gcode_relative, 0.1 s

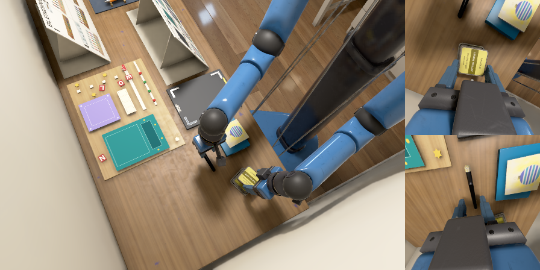R 496 31 72, 0 0 -100, -100 -7 0, 34. L 400 193 65, 12 -38 -92, -94 -33 1, 63. Base. Camera 720 302 1022, -23 -32 -92, -89 45 6

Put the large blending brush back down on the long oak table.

T2 G91 G1 X0.9 Y-0.3 Z-0.1 A-0.1 B-0.1 C0.1 S53.4
